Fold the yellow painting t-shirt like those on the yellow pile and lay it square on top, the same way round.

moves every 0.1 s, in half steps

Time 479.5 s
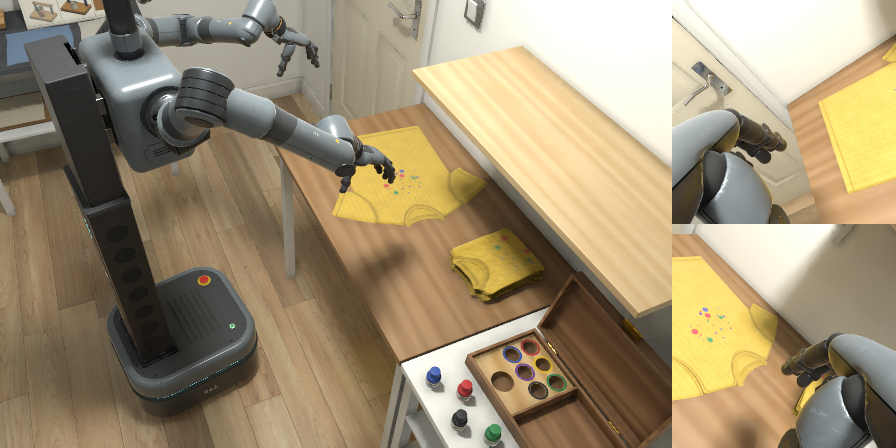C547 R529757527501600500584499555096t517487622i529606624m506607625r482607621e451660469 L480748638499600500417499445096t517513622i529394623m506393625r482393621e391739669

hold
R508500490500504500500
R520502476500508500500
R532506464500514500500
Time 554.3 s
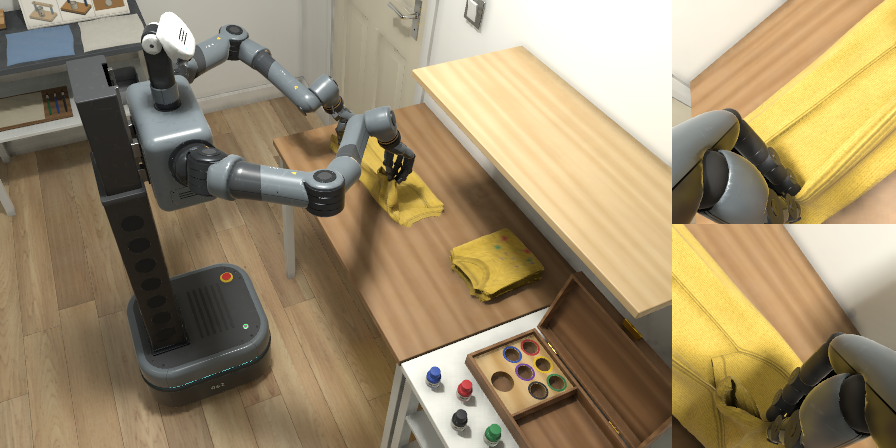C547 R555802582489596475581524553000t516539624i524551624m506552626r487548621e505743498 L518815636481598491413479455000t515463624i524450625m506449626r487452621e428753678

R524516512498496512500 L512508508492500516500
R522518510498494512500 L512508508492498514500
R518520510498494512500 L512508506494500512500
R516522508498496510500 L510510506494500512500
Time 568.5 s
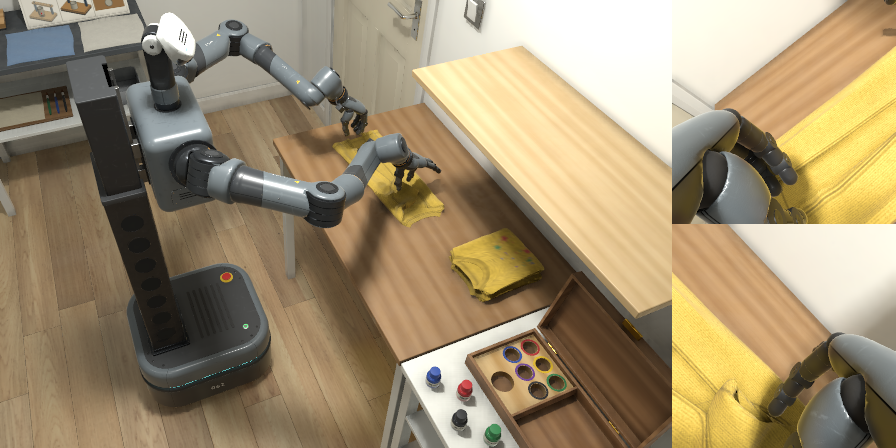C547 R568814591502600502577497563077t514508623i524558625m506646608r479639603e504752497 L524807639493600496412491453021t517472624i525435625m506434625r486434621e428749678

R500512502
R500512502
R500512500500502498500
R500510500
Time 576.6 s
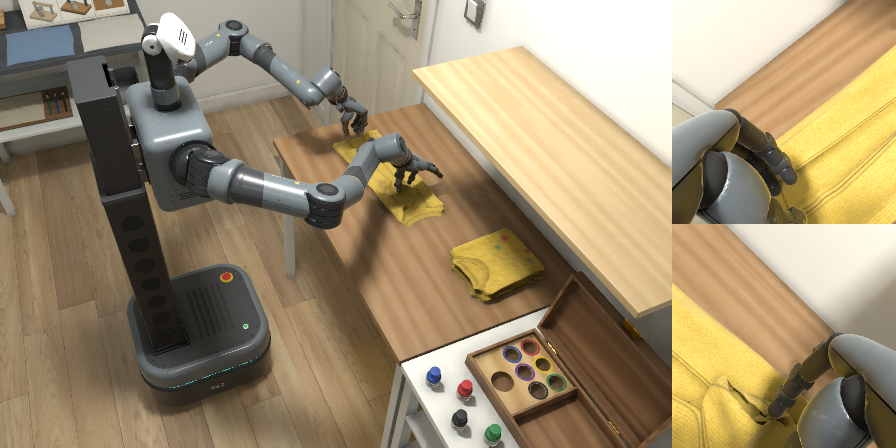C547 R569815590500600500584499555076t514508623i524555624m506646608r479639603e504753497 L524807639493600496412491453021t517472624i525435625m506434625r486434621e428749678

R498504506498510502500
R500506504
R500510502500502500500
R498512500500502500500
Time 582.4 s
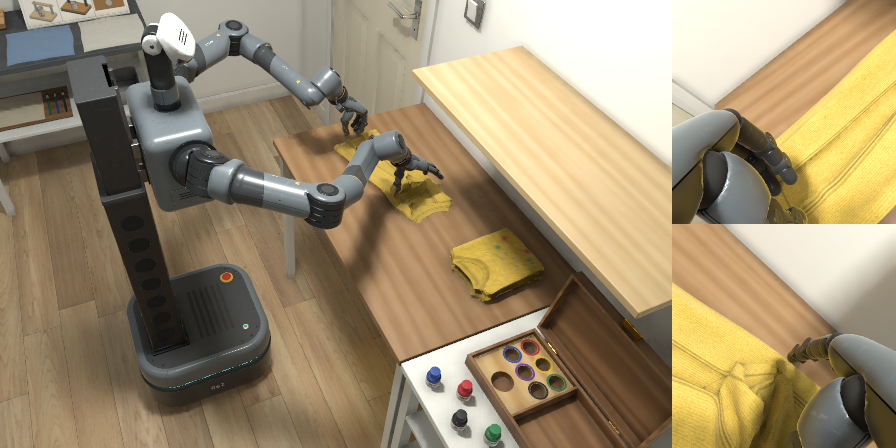C547 R569813590500600500587501550096t514508623i531620617m506646608r479639603e504753498 L524806639493600496412491453021t517472624i525435625m506434625r486434621e428749678

R504478496
hold
hold
R500500502t503498500i498477508m500468515r504464518
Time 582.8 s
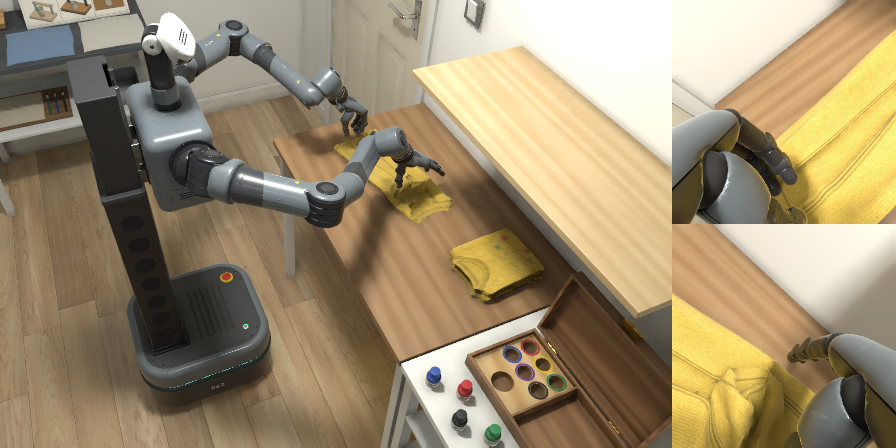C547 R569810589499600500587501550096t514508623i531619617m506645609r479639603e504752497 L524806639493600496412491453021t517472624i525435625m506434625r486434621e428749678

R502500502t503504500i497471508m500451516r504458518
R504500504t502508500i497472506m500455512r504462513
R504500504t501509500i498483502r502482503
R504500506500498500500t500508500i499487500m500490500r501488501
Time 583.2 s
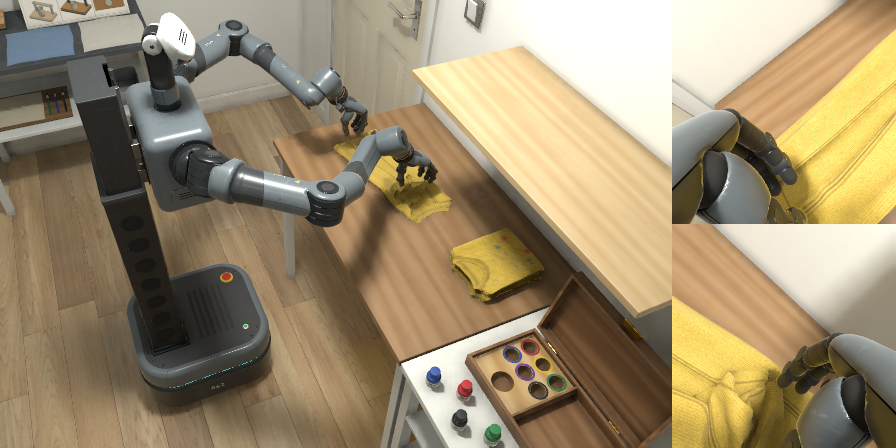C547 R570811590499600500587501550062t517514624i527589625m506597624r483596621e505752498 L524806639493600496412491453021t517472624i525435625m506434625r486434621e428749678

R504502506t500506500i499488500m500489500r501487500
R504502506t500506500i499489500m500488500r501489500
R504500506t500507500i499488500m500488500r501489500
R506500506t500507500i499488500m500488500r501488500
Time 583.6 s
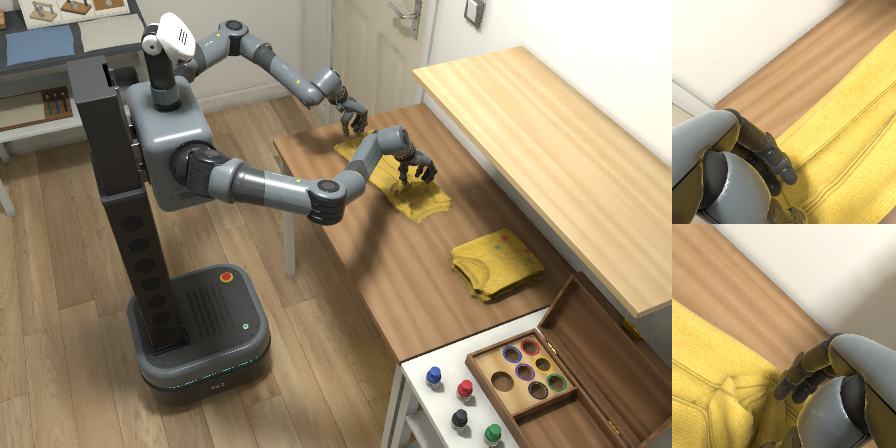C547 R571811591499600499586501551038t517522624i526572625m506583624r484581621e505753500 L524807639493600496412491453021t517472624i525435625m506434625r486434621e428749678

R506500506500498500500t500508500i499488500m500488500r501488500
R504500506t500508500i499489500m500488500r501488500
R506500508t500509500i499494500m500488500r501488500
R506502508t500502500i500496500m500488500r501489500
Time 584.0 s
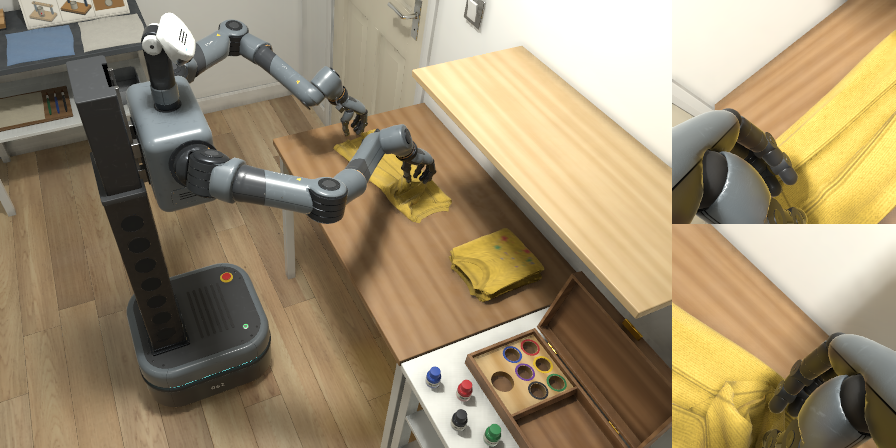C547 R573811593499600499586501552015t517532624i525561625m506568625r486565621e505753502 L524806639493600496412491453021t517472624i525435625m506434625r486434621e428749678

R506502508500498498500t500503500m500490500r501494500
R506500506t500502500m500495500r500496500
R506500506t500502499i500498499m500500499
R506500508t501510497i500494498m500499499
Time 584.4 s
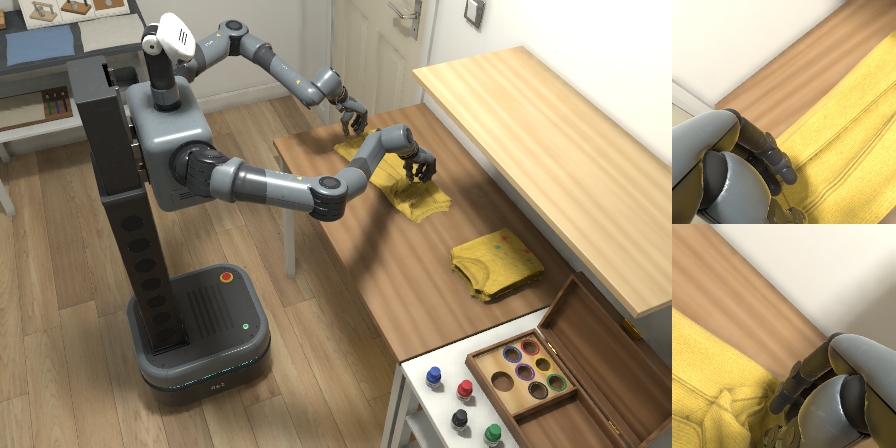C547 R574811594500600499585500552009t517534623i525558624m506561624r486560621e506754504 L524806639493600496412491453021t517472624i525435625m506434625r486434621e428749678

R506502508500498500500t500501500i500500499m500498500
R506502508i500502501
R504502506
R504500506
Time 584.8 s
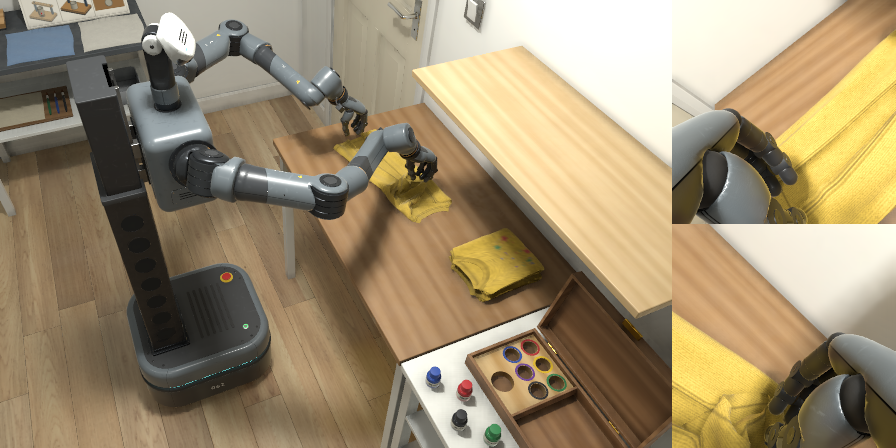C547 R575812596500600499585501553007t517535623i525559625m506559624r486560621e506754506 L524807639493600496412491453021t517472624i525435625m506434625r486434621e428749678

R506500506502498500500t500499500
R506500506
R506502506
R504500508
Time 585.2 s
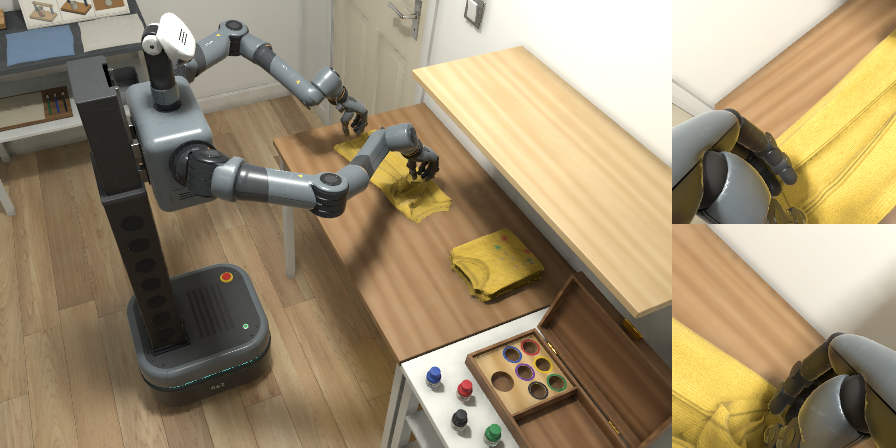C547 R576812598500600500584500554008t517535623i525560625m506559624r486560621e506755508 L524807639493600496412491453021t517472624i525435625m506434625r486434621e428749678

R504500506
R504500504
R504500504500498500500
R502500504
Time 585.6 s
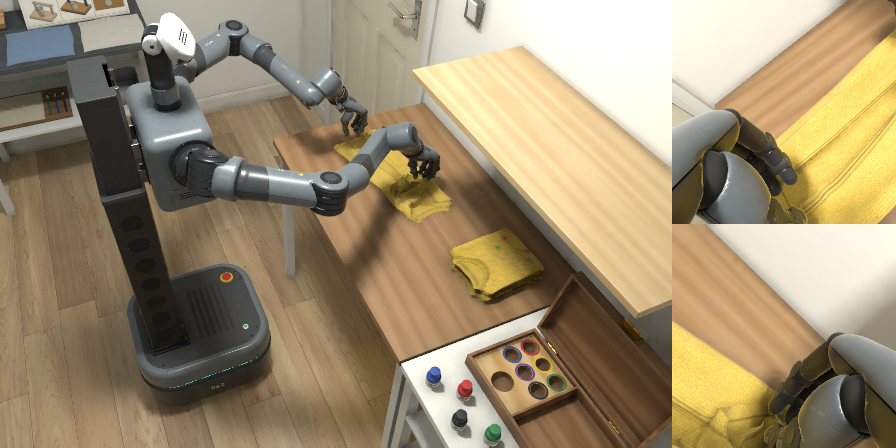C547 R577812599500600500584500555008t517534623i525560625m506559624r486560621e506755510 L524807639493600496412491453021t517472624i525435625m506434625r486434621e428749678

R502500504
hold
hold
hold
R500508500
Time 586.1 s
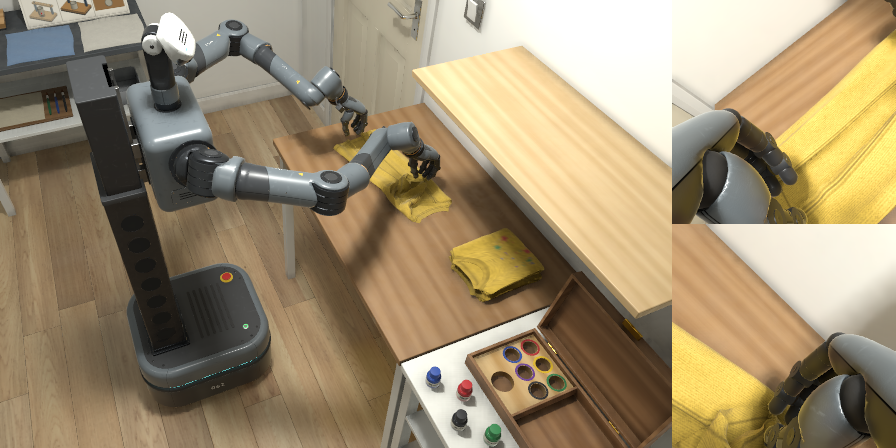C547 R578812599500600500584500555008t517534623i525560625m506559624r486560621e506755510 L524806639493600496412491453021t517472624i525435625m506434625r486434621e428749678

R500520500
R500528500
R500530498500500498500
R500528498
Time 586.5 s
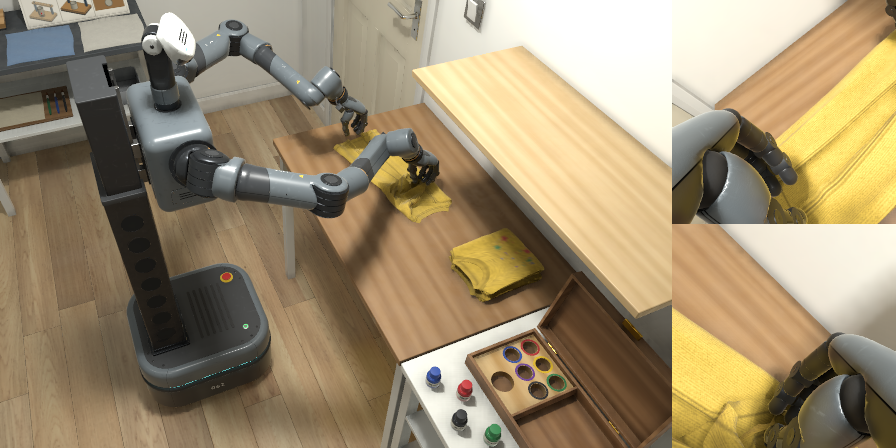C547 R578817599500600500584500555008t517534623i525560625m506559624r486560621e506758511 L524807639493600496412491453021t517472624i525435625m506434625r486434621e428749678

R500524500
R506514498
R512506494
R514500492
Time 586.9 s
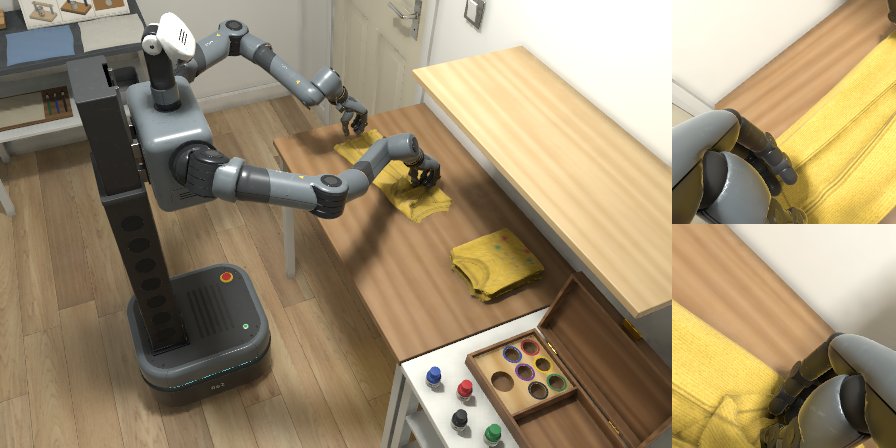C547 R579821598501600500584500555008t517534623i525560625m506559624r486560621e506759512 L524807639493600496412491453021t517472624i525435625m506434625r486434621e428749678

R514498492
R514498494
R514500494
R514500494
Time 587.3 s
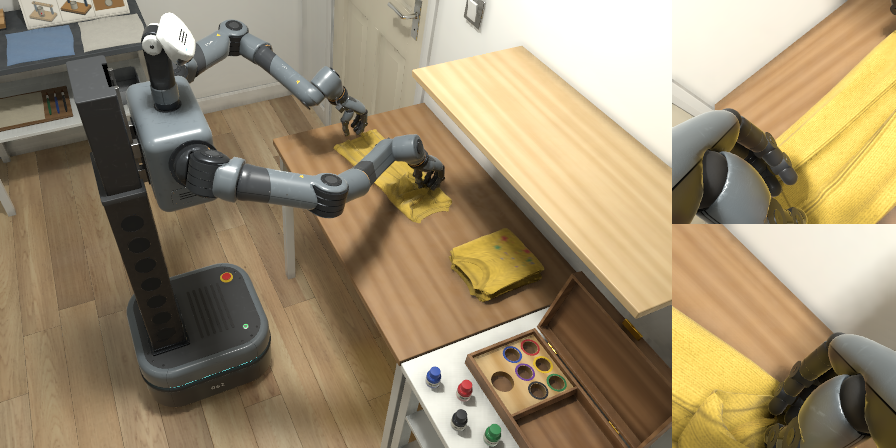C547 R582821597501600500584500555008t517534623i525559625m506559624r486560621e506759513 L524807639493600496412491453021t517472624i525435625m506434625r486434621e428749678

R514500492
R514500492e502492506
R514500494
R514500494
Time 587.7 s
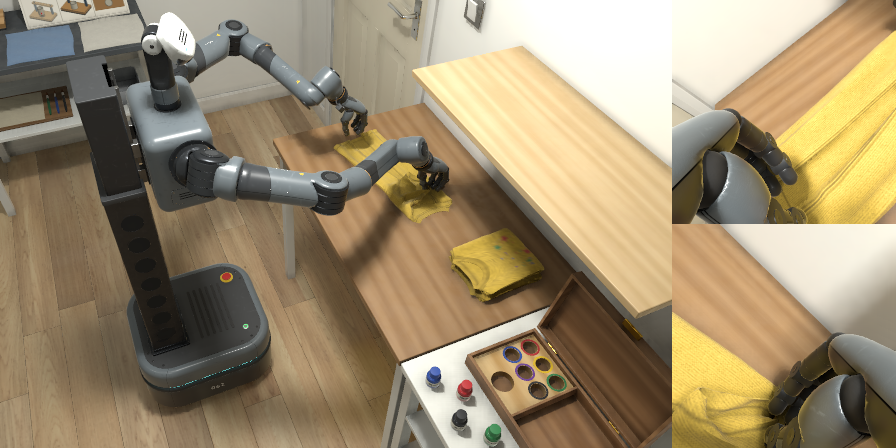C547 R586821595500600500584500555008t517534623i525559625m506559624r486560621e506758514 L524806639493600496412491453021t517472624i525435625m506434625r486434621e428749678

R514496494
R510484496
R504470498
R500464498
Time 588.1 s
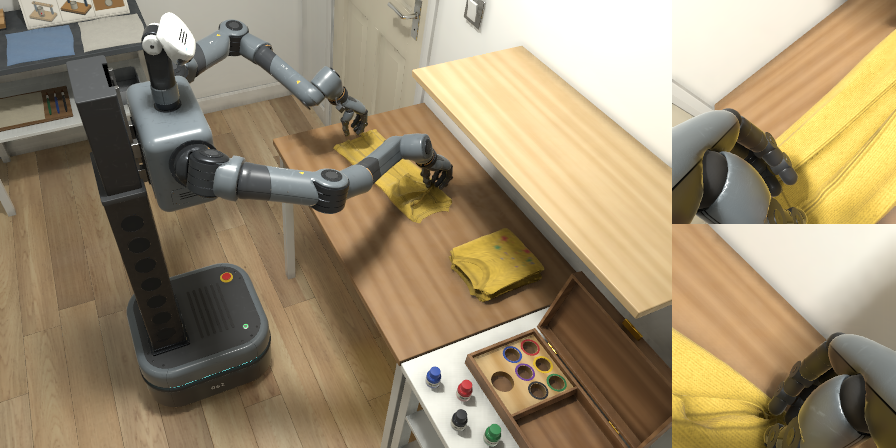C547 R588816594501600500584499555008t517534623i525559625m506559624r486560621e506757514 L524807639492600496412491453021t517472624i525435625m506434625r486434621e428749678

R496466498
R488478488
R480490474
R472498464
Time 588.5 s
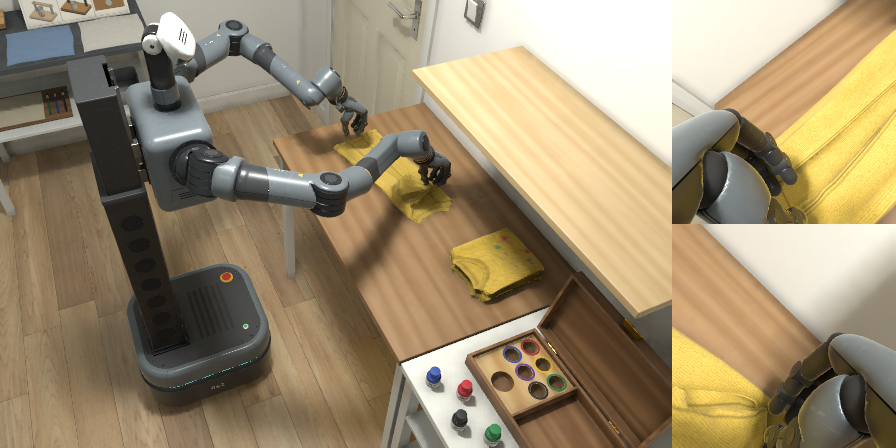C547 R584812591501600500584499555008t517534623i525559625m506559624r486560621e506755509 L524807639492600496412491453021t517472624i525435625m506434625r486434621e428749678

R466498456
R462498452
R460498452e484484436
R460498452e482484440
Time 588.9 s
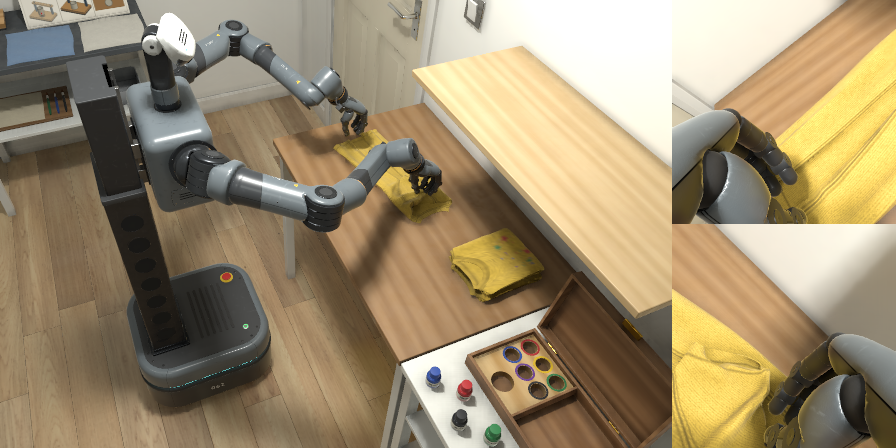C547 R576812580501600500584499555008t517534623i525559625m506559624r486560621e504753494 L524807639492600496412491453021t517472624i525435625m506434625r486434621e428749678

R464498456e480486446
R470498462e484486458
R474500470
R486498484
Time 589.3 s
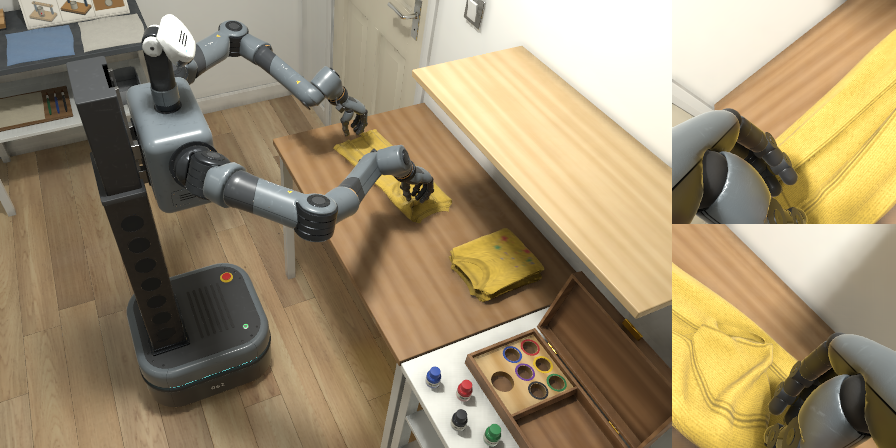C547 R570812573501600500584499555008t517534623i525559625m506559624r486560621e500750484 L524807639492600496412491453021t517472624i525435625m506434625r486434621e428749678

R496500494
hold
hold
R500510500
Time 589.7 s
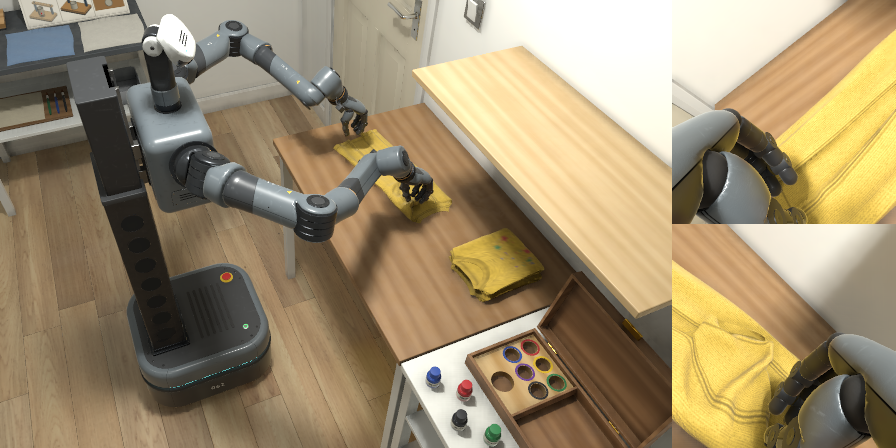C547 R570812572501600500584499555008t517534623i525559625m506559624r486560621e499750483 L524806639493600496412491453021t517472624i525435625m506434625r486434621e428749678

R498520500
R498530498500500502500
R498532498
R500530498
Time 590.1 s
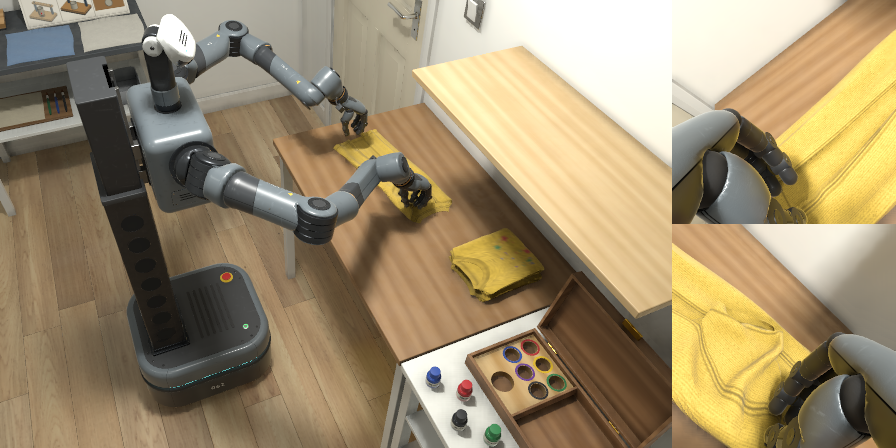C547 R569818572500600500584500555008t517534623i525559625m506559624r486560621e499752484 L524807639493600496412491453021t517472624i525435625m506434625r486434621e428749678

R498524496
R494514496
R492504494
R490500494
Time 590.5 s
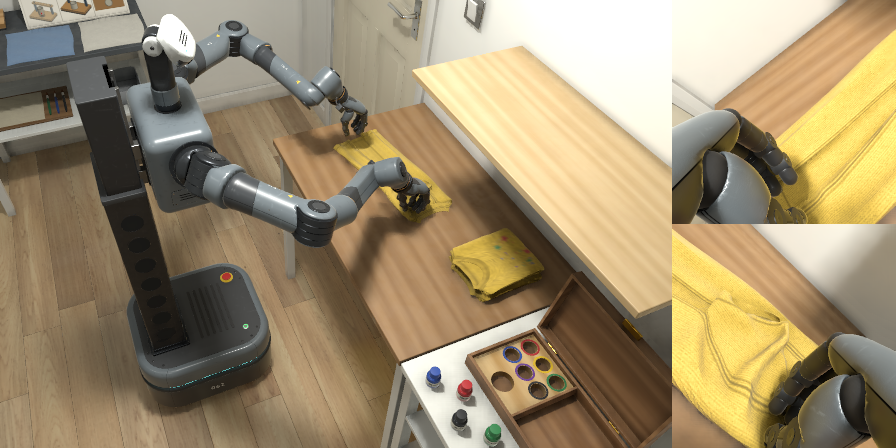C547 R568821571500600500584500555008t517534623i525559625m506559624r486560621e499754483 L524807639492600496412491453021t517472624i525435625m506434625r486434621e428749678

R490500494
R490500492
R490500492
R490500492
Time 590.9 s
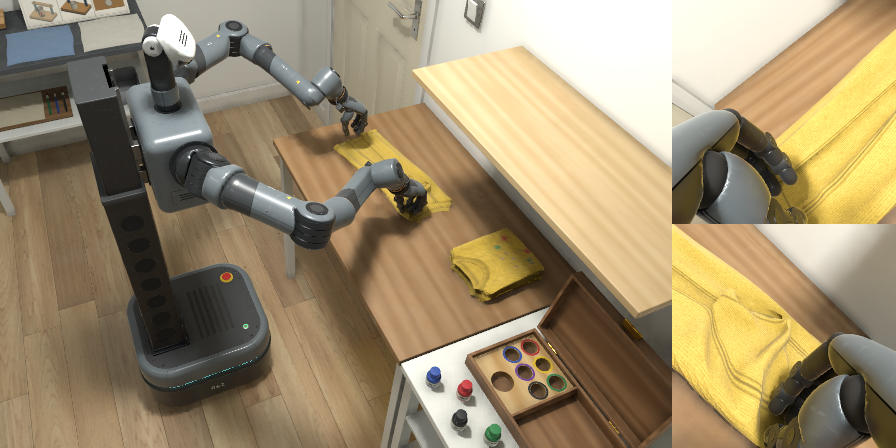C547 R566821569500600500584500555008t517534623i525559625m506559624r486560621e498753481 L524807639492600496412491453021t517472624i525435625m506434625r486434621e428749678

R490500494
R490498494
R490498494
R492490496
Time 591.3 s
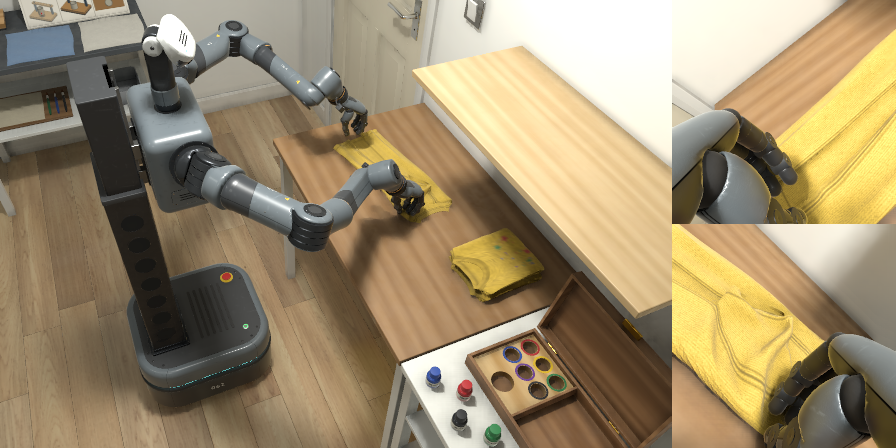C547 R564821568500600500584500555008t517534623i525559625m506559624r486560621e497753479 L524807639492600496412491453021t517472624i525435625m506434625r486434621e428749678

R496478498
R498468500
R494462502
R488460502
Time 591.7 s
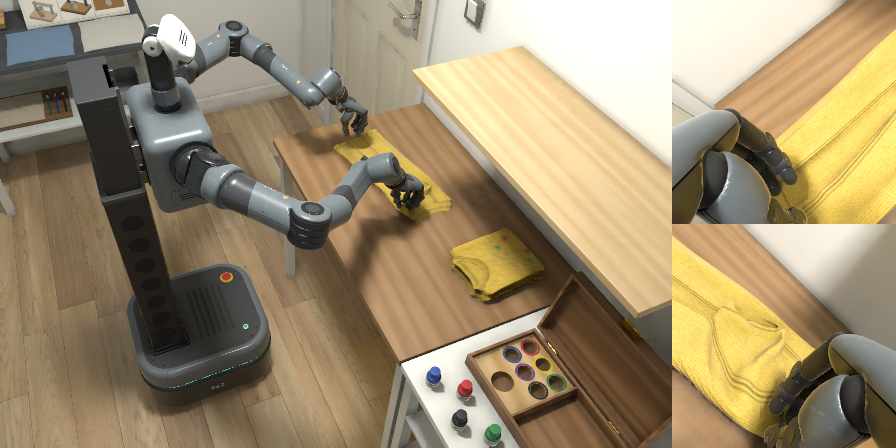C547 R563814568500600500584500555008t517534623i525559625m506559624r486560621e496750478 L524807639492600496412491453021t517472624i525435625m506434625r486434621e428749678

R484460502
R482462504e496478496
R480464504e496476496
R480472502
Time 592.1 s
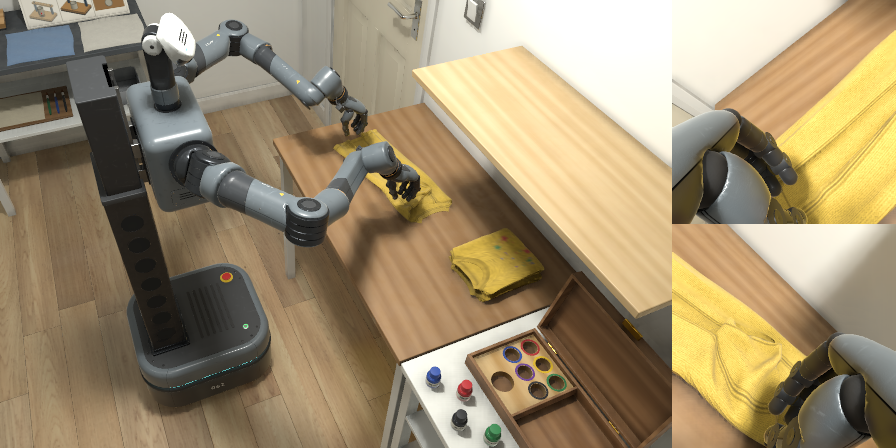C547 R558806569500600500584500555008t517534623i525559625m506559624r486560621e495745476 L524806639492600496412491453021t517472624i525435625m506434625r486434621e428749678

R482478502
R490488500
hold
hold
hold
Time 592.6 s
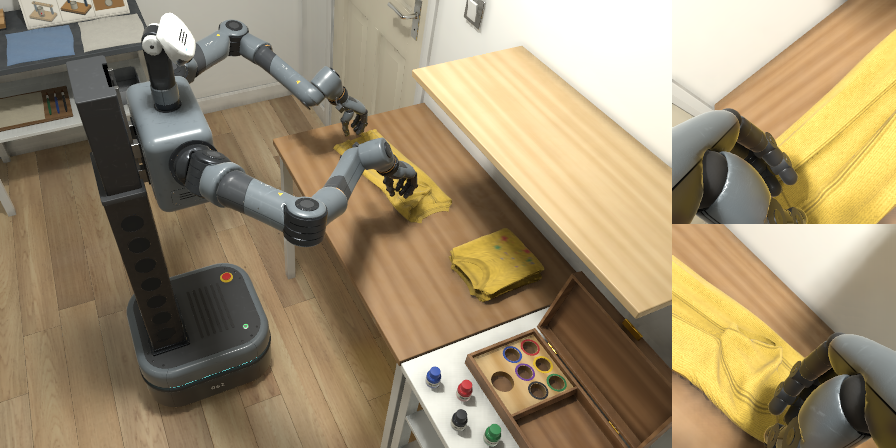C547 R557804569500600500584500555008t517534623i525559625m506559624r486560621e494744475 L524807639492600496412491453021t517472624i525435625m506434625r486434621e428749678

B501500497
B502500489
B504500476
L502500498 B507500462
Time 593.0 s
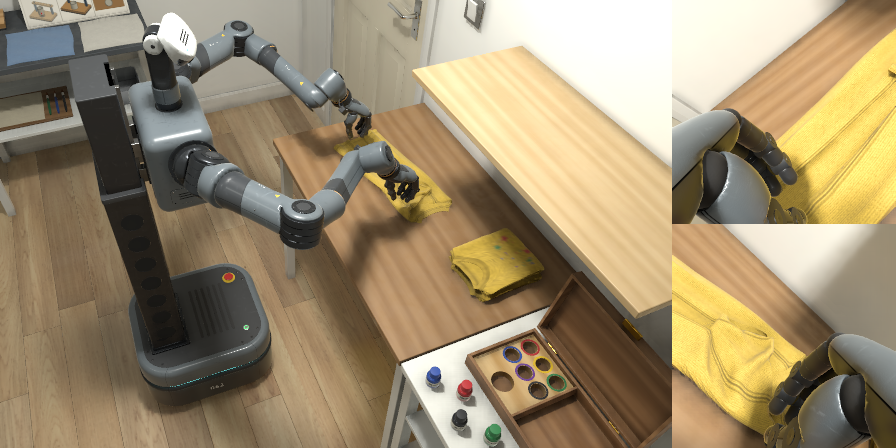C547 R558804565500600500585500552008t517534623i525559625m506559624r486560621e493744472 L527806636493600496411491456021t517472624i525435625m506434625r486434621e432749677

R502500496 L502500496 B509500450
R502502496 L502500496 B511499440
R500500496500502500500 B512499433
L500498498 B513499427
